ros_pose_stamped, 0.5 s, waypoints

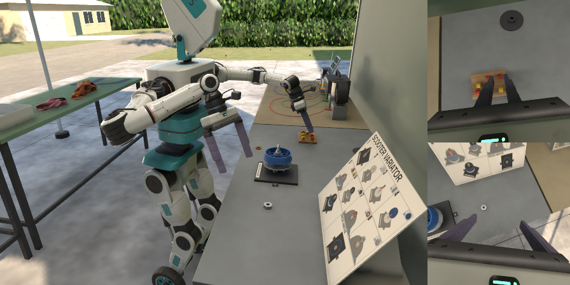R 449 -353 190, 41 -11 -91, -27 -96 0, 126. L 568 332 72, 41 10 -91, 22 -97 0, 28. Base. Camera 781 -1136 625, -43 81 -40, 89 45 -3
right_pose: {position: {x: 0.4492, y: -0.3530, z: 0.1896}, orientation: {x: 0.967, y: -0.132, z: 0.214, w: 0.027}}
right_gripper: {position: 0.1257}
left_pose: {position: {x: 0.5685, y: 0.3322, z: 0.0715}, orientation: {x: -0.970, y: -0.110, z: -0.216, w: 0.025}}
left_gripper: {position: 0.0284}
base: {forward: 0.0000, left: 0.0000, turn_left: 0.000}

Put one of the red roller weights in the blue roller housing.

right_pose: {position: {x: 0.4492, y: -0.3531, z: 0.1894}, orientation: {x: 0.967, y: -0.132, z: 0.214, w: 0.027}}
left_pose: {position: {x: 0.5746, y: 0.3326, z: 0.0376}, orientation: {x: -0.969, y: -0.114, z: -0.216, w: 0.026}}
